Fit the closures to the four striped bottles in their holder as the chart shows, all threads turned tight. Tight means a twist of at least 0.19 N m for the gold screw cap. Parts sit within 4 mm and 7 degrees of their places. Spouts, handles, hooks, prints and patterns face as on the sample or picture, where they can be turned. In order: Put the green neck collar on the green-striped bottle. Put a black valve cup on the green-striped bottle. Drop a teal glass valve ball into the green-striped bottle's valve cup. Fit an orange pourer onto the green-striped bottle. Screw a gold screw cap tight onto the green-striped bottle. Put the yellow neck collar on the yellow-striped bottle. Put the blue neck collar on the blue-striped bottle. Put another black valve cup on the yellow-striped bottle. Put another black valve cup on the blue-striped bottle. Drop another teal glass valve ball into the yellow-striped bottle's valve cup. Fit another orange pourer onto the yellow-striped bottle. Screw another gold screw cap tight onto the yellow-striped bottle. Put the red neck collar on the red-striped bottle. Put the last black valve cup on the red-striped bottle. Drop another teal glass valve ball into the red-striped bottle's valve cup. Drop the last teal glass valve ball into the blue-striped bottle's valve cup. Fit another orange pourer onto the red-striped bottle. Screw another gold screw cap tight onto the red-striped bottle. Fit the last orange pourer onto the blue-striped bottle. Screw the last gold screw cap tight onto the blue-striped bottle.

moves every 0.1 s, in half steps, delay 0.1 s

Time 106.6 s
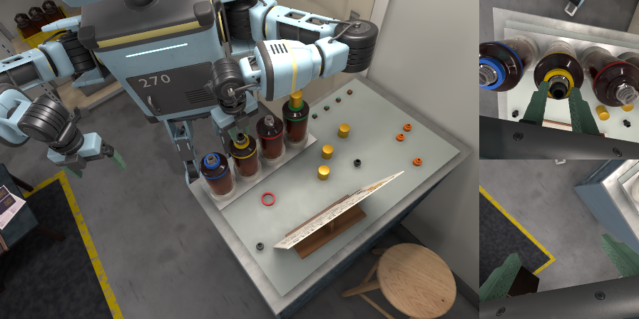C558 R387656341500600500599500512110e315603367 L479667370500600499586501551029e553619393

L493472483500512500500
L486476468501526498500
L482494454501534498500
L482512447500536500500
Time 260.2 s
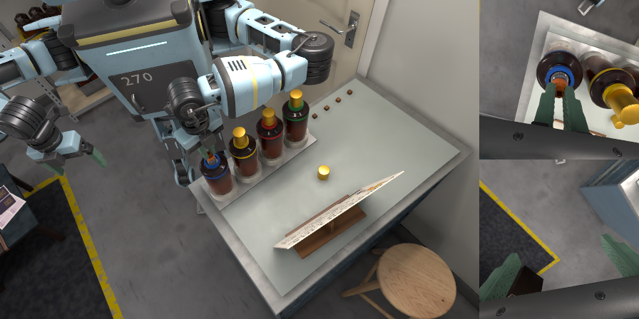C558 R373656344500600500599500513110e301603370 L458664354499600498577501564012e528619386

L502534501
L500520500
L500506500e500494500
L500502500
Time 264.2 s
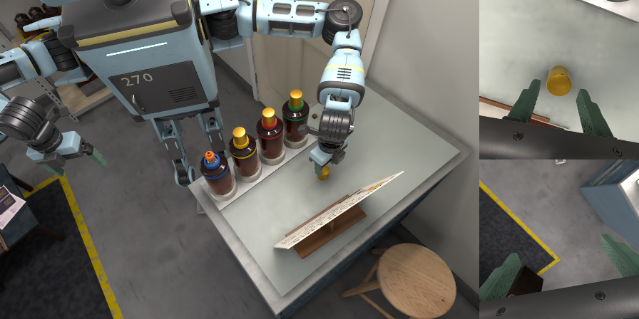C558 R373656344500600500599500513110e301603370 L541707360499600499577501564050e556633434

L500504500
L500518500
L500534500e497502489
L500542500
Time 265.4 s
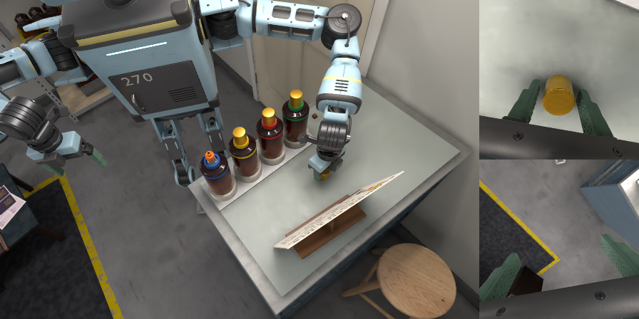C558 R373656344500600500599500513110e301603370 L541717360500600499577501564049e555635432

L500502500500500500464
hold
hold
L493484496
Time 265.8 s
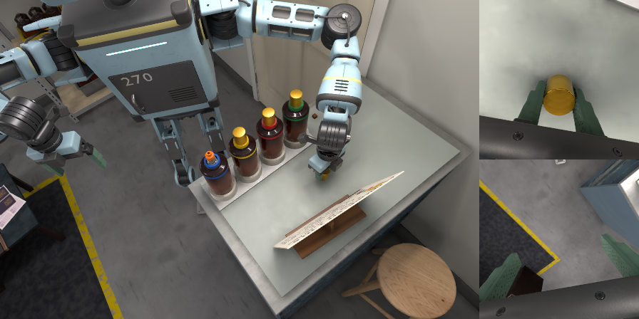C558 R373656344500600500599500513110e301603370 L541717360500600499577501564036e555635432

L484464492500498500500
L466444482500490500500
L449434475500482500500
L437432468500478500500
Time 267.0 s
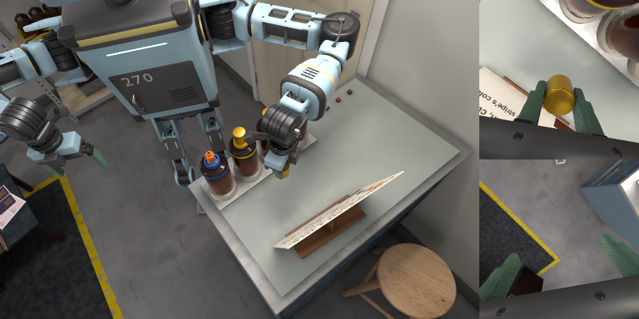C558 R373657344500600501599500513110e301603369 L505683348500600499548500587036e549628412

L417440497500478500500e470476452
L417446504502478501500e466478451
L416440506500476500500e465472452
L416444512500476500500e460470451
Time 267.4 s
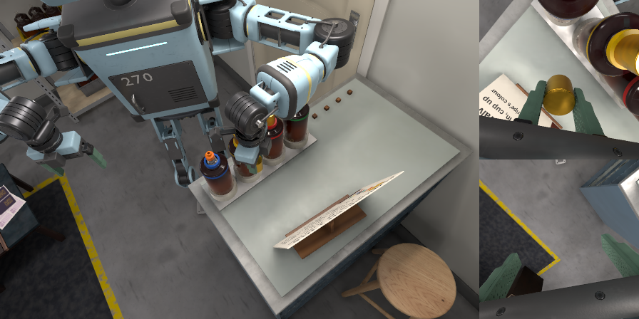C558 R373656344500600500599500513110e301603370 L487669347500600499533501594036e542623401

L415448516500476500500e458470454
L413454519499478502500e457470458
L418468523501480503500
L434484520502484501500
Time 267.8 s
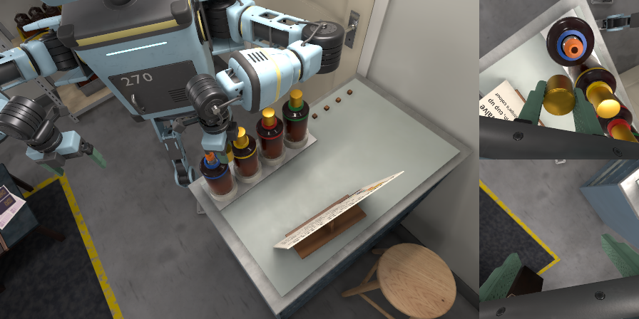C558 R373656344500600500599500513110e301603370 L468658351500600499516501599036e533616391

L455494514500490500500
L476500509
hold
hold
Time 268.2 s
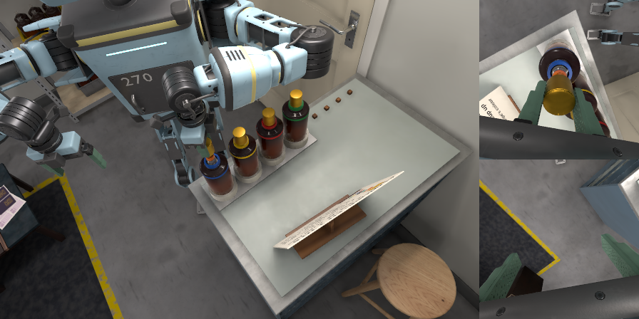C558 R373656344500600500599500513110e301603370 L458656354500600499508501600036e527614386

hold
L501508498
L501518498
L502526501
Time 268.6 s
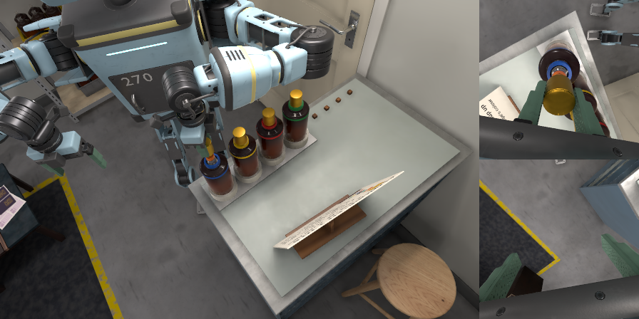C558 R373656344500600500599500513110e301603370 L458656354500600499508501600036e528615386

L502532501
L500530500
L500526500
L499520502
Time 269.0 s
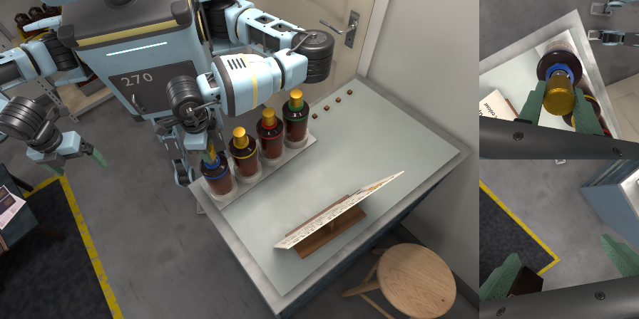C558 R373656344500600500599500513110e301603370 L458662354500600499508501600035e528618386

L500516500
hold
L500504500
hold
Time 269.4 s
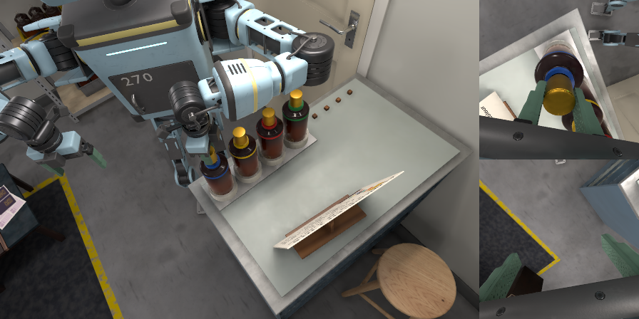C558 R373656344500600500599500513110e301603370 L458666354500600499508501600035e528620386

hold
L500504500500514500500
L500506500500534500500
L500506500500568500500
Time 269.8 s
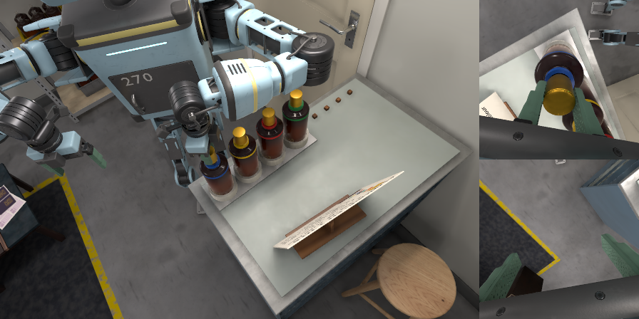C558 R373656344500600500599500513110e301603370 L458666354500600499509501600035e528620386

L500506500500598500500e500504500
L500506500500610500500
L500506500500612500500
L500506500500614500500
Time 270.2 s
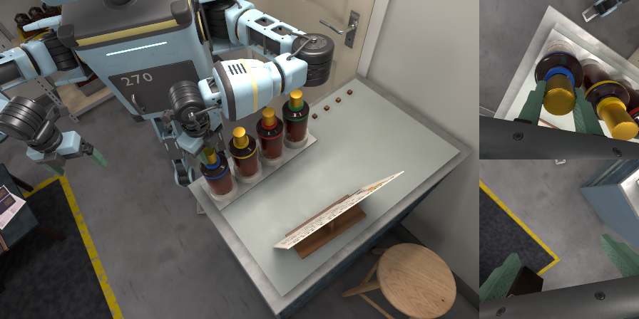C558 R373656344500600500599500513110e301603370 L458666354500600499560501580035e528621386

L500506500500614500500
L500506500500614500500e501504498
L500506500500614500500
L500506500500614500500
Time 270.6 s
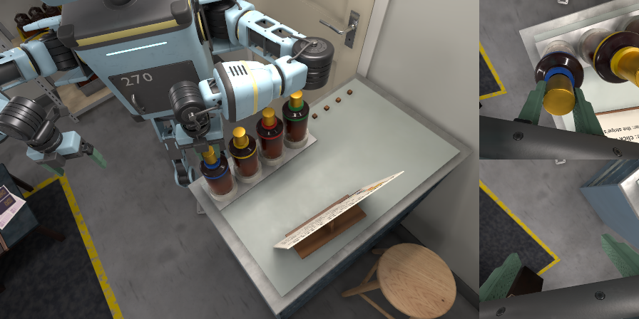C558 R373656344500600500599500513110e301603370 L458666354500600499600500499035e528622386

L500506500500614500500
L500506500500616500500e500506500
L502506501500612500500
L502506501500612500500
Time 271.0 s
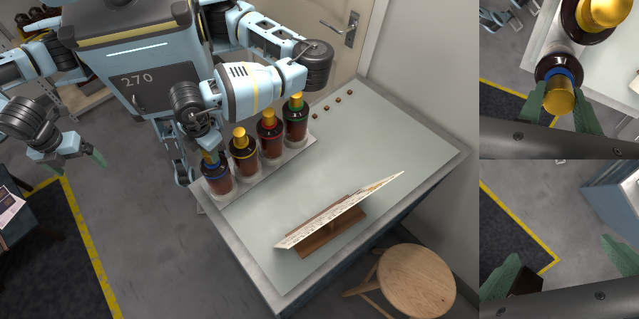C558 R373656344500600500599500513110e301603369 L458666354500600499566500425035e528624385

L500506500500612500500
L500506500500614500500e498504499
L500506500500614500500
L500506500500614500500
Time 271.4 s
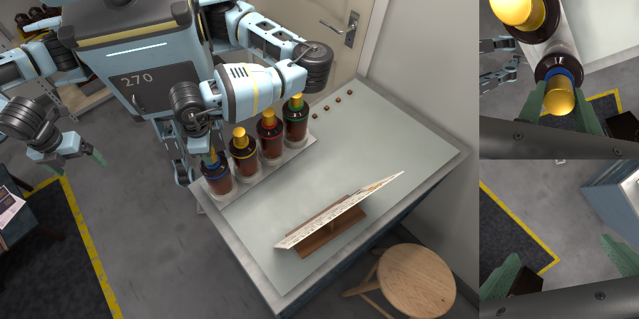C558 R373656344500600500599500513110e301603369 L458666354500600499500499400035e528625385

L500506500500614500500
L502506501500614500500e500504500
L500506500500612500500
L500506500500614500500
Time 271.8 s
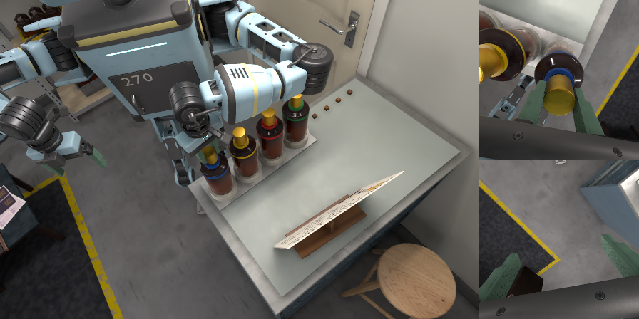C558 R373656344500600500599500513110e301603369 L458666354500600499419499441035e528626385

L500506500500614500500
L500506500500614500500e499504502
L500506500500614500500
L500506500500606500500
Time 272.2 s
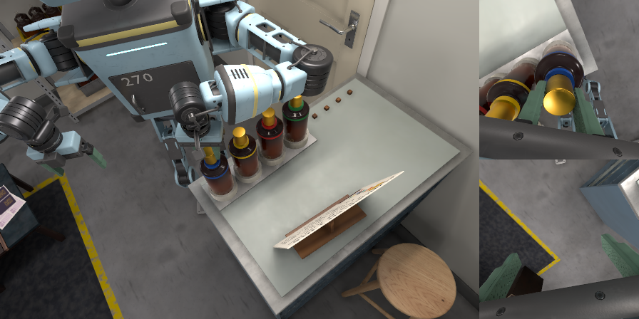C558 R373656344500600500599500513110e301603370 L458666354500600499402500521035e528627385

L500506500500592500510
L500506500500558500509
hold
hold
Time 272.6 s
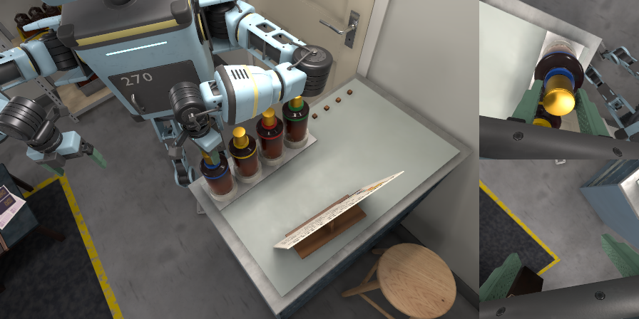C558 R373656344500600500599500513110e301603370 L458667354500600500433500574045e527628385

L500498500500492500500
L500498500500454500500
L501500498500412500500e502490501
L501500498500392500500
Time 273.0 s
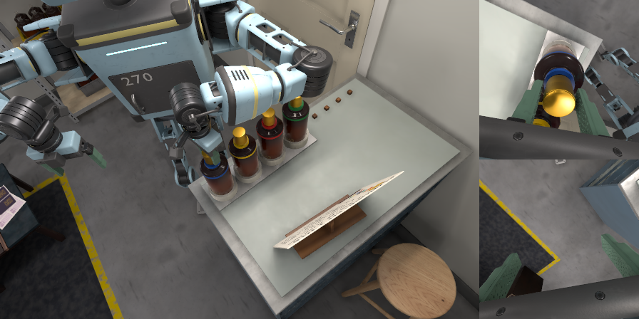C558 R373656344500600500599500513110e301603370 L458667354500600499424500565044e527628385

L500500500500388500500
L499500502500390500500
L500500500500388500500
L500500500500386500500e502490501
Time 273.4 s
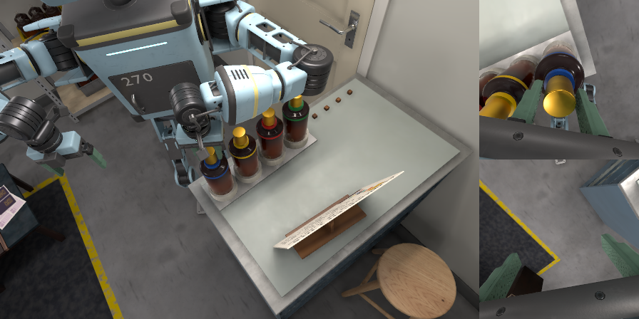C558 R373656344500600500599500513110e301603370 L458667354500600499400500490044e528627385

L500500500500386500500
L500498500500390500500
L500500500500388500500
L500500500500386500500
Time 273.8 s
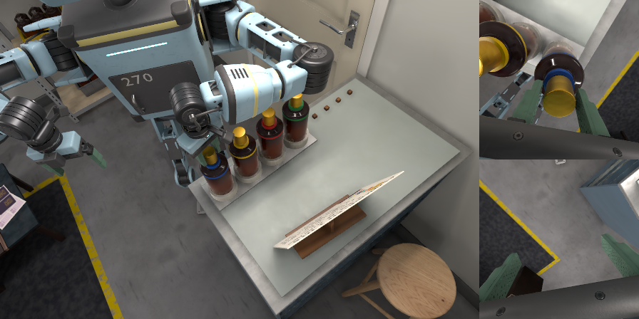C558 R373656344500600500599500513110e301603370 L458667354500600499440499420044e528626385

L500500500500388500500e500490500
L500500500500388500500
L500500500500388500500
L500500500500386500500
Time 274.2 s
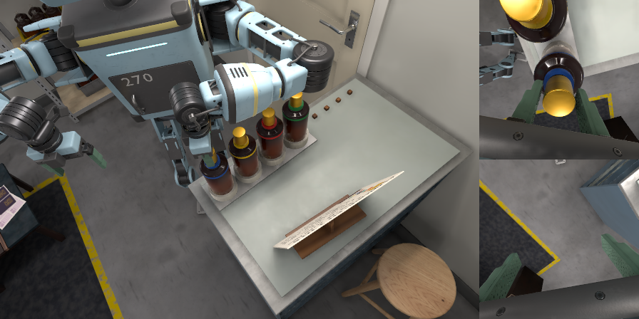C558 R373656344500600500599500513110e301603369 L458667354500600499509499400044e528624385

L500500500500388500500e499490502
L500500500500388500500
L500498500500388500500
L500500500500390500500
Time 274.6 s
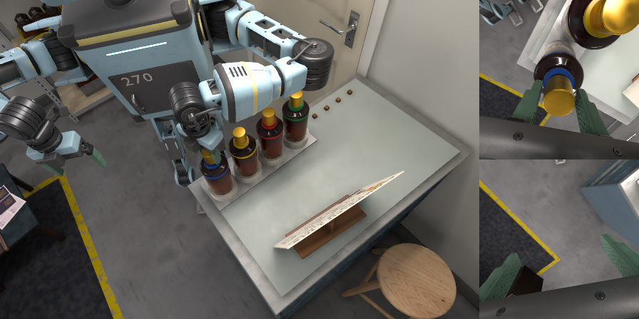C558 R373656344500600500599500513110e301603370 L458667354500600499586499450044e528623386

L500500500500390500500e502492501
L500500500499386502500
L500498500499388502500
L500498500500388500500
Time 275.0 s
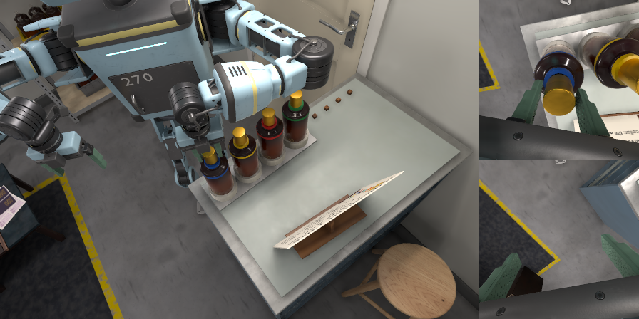C558 R373656344500600501599500513110e301603370 L458667354500600499596500529044e528622386

L500500500500388500500e499488502
L500500500500386500500
L500498500500394500500
L500502500500428500500
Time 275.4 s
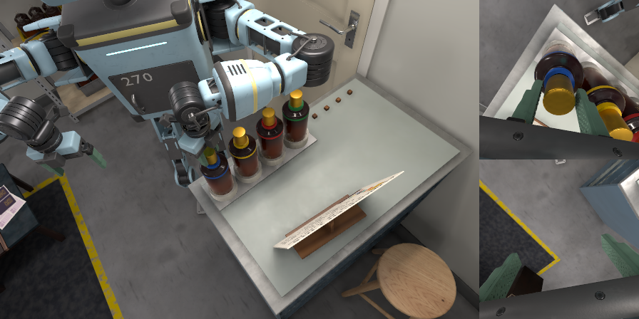C558 R373656344500600500599500513110e301603370 L458666354500600499542501591044e528620386

L500500500500466500500
L500500500500488500500
hold
hold
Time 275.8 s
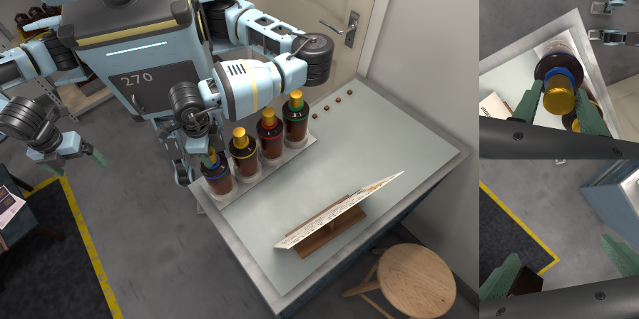C558 R373656344500600500599500513110e301603370 L458666354500600499508500600044e528620386

L500500500500500500460
L500500500500500500460
L500500500500500500460
L500500500500500500490
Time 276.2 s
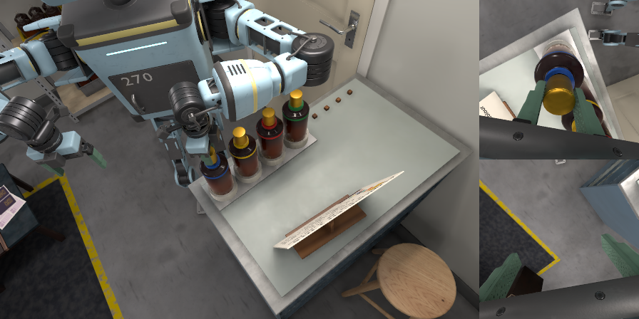C558 R373656344500600500599500513110e301603370 L458666354500600499508501600037e528620386

L500500500500500500490
L500500500500502500490
hold
hold
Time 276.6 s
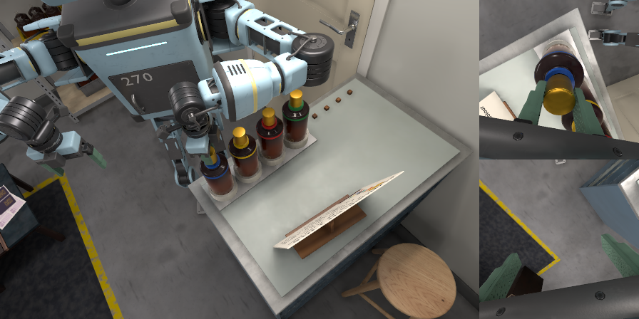C558 R373656344500600500599500513110e301603370 L458666354500600499508501600035e528620386

hold
hold
L500504500500514500500
L500506500500536500500
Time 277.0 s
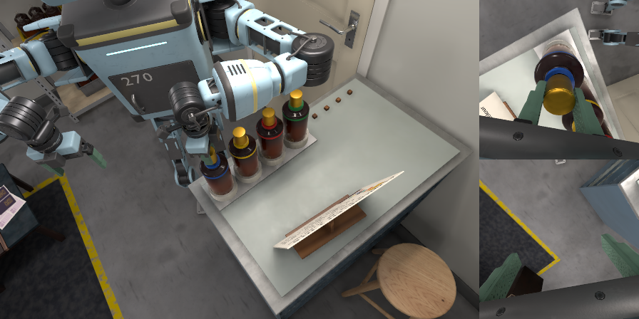C558 R373656344500600500599500513110e301603370 L458666354500600499508501600035e528620386

L500506500500568500500e502502501
L500506500500596500500
L500506500500610500500
L500506500500614500500
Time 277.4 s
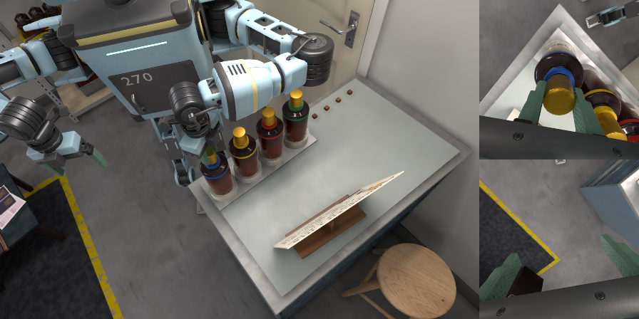C558 R373656344500600501599500513110e301603370 L458666354500600499552501586035e528620386

L500506500500614500500
L500506500500614500500e500506500
L500506500500612500500
L500506500500614500500
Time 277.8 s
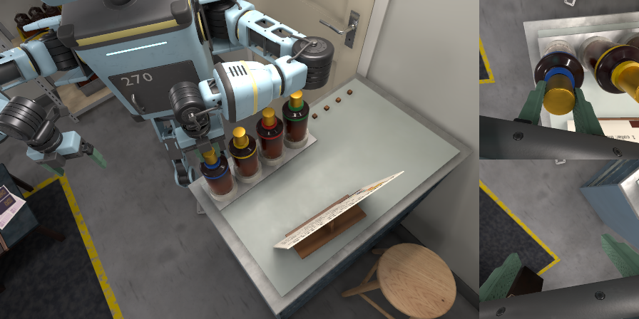C558 R373656344500600500599500513110e301603370 L458666354500600499596500529035e528622386

L500506500500616500500
L502506501500614500500e501504498
L502506501501614498500
L502506501501614498500
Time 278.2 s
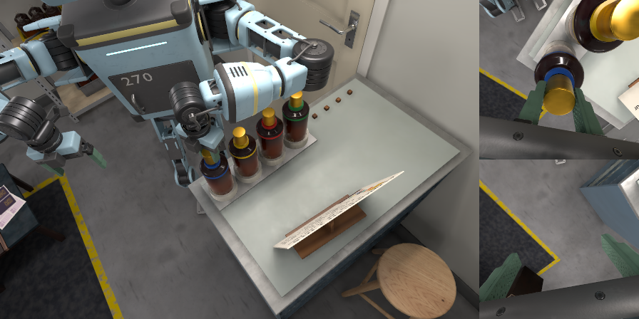C558 R373656344500600500599500513110e301603370 L458667354500600499580500440035e528623386

L502506501500612500500
L502506501500614500500e499504502
L502506501501614498500
L500506500501614498500
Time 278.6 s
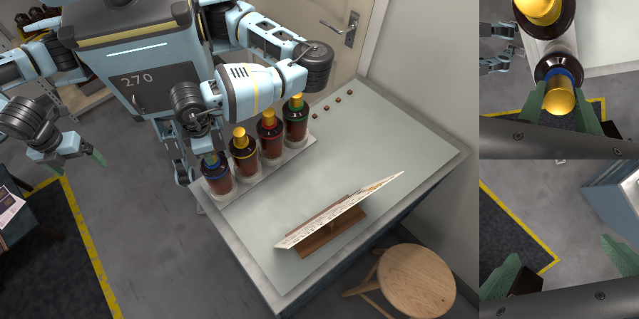C558 R373656344500600500599500513110e301603369 L458667354499600499509499400035e528625386

L502506501500612500500
L502506501500614500500e500504500
L502506501501614498500
L501508498501614498500
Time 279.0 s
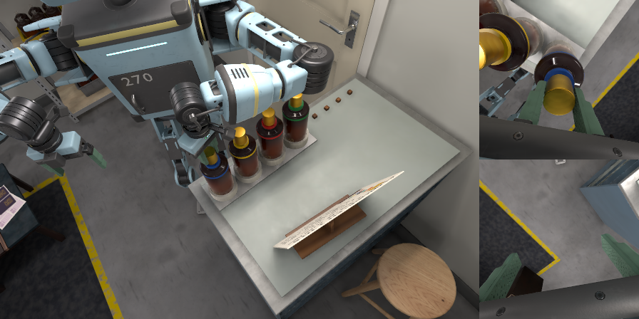C558 R373656344500600500599500513110e301603370 L458667354499600499432499427035e528626386

L503506499500614500500
L502506501500612500500e502504501
L500506500500612500500
L500508500500612500500
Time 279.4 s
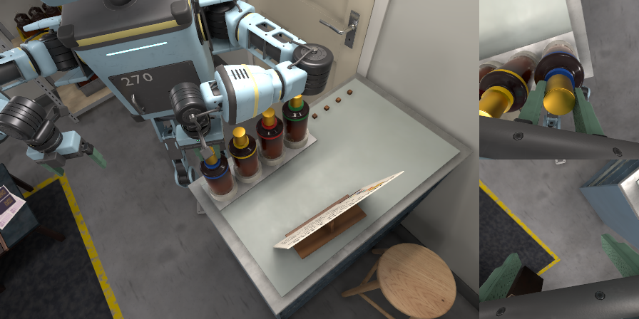C558 R373656344500600500599500513110e301603370 L458667354500600500400500500035e528627385

L500506500500604500500
L500506500500590500510e501502503
L501506498500556500509
hold
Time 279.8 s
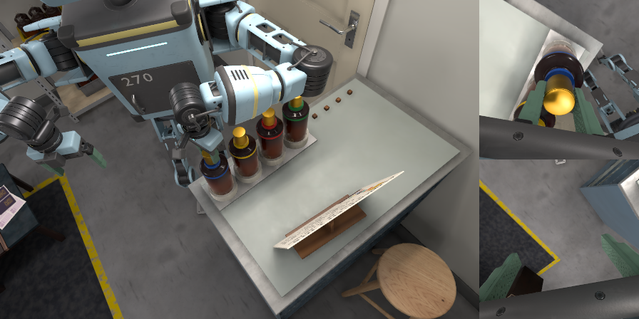C558 R373656344500600500599500513110e301603370 L458667354500600500428500569036e528627385

L500506500500504500500
L500506500500494500500
L500502500500454500500
L500500500500412500500
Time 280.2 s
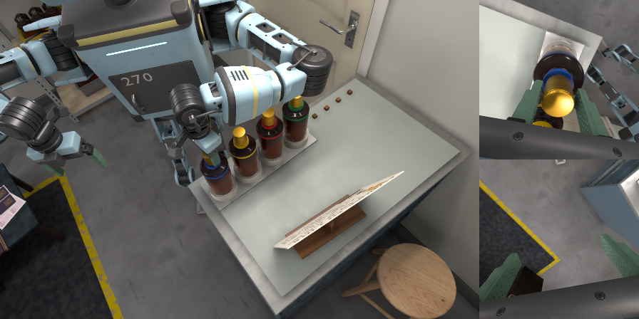C558 R373656344500600500599500513110e301603370 L458668354500600499433501574044e528628385

L500500500500392500500
L500498500500388500500e502492501
L500500500500388500500
L500500500500388500500
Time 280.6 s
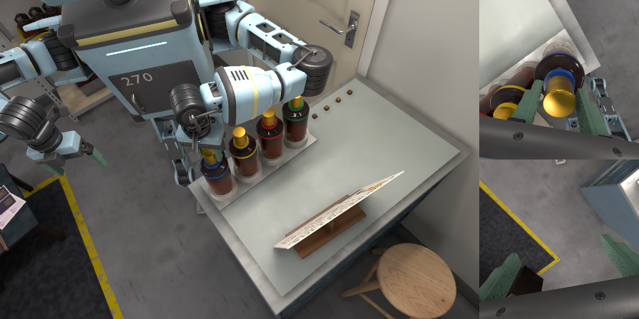C558 R373656344500600500599500513110e301603370 L458668354500600499402500521044e528627385

L500500500500388500500
L500498500500388500500e502490501
L500498500500388500500
L500500500500388500500
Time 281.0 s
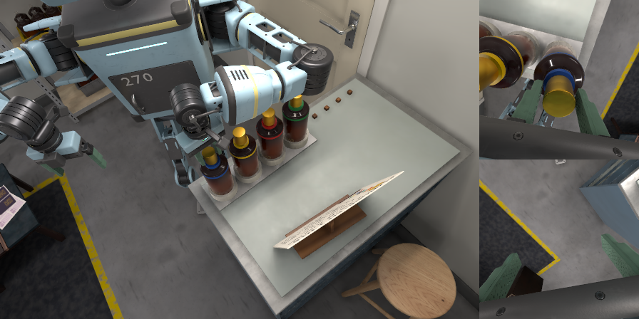C558 R373656344500600500599500513110e301603370 L458667354500600499426499433044e528626385

L500500500500388500500
L500500500500388500500e501492503
L500500500500388500500
L500498500500388500500
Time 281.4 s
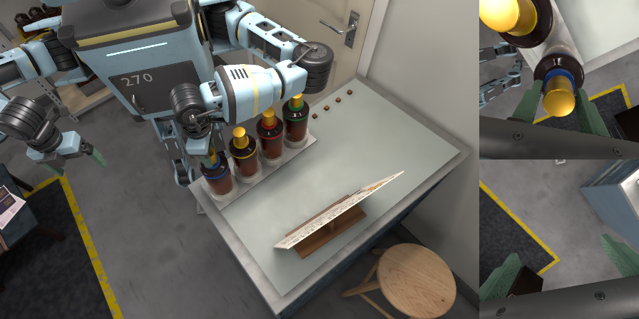C558 R373656344500600500599500513110e301603370 L458667354500600499500499400044e528625386

L500502500500388500500
L500500500500388500500e502492501
L500500500500388500500
L500500500500388500500
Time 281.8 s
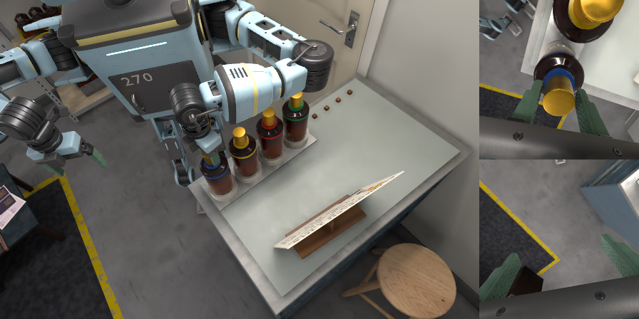C558 R373656344500600500599500513110e301603370 L458667354500600499574500433044e528624386

L500498500500390500500
L500498500500388500500e501490503
L500500500500388500500
L500500500500388500500
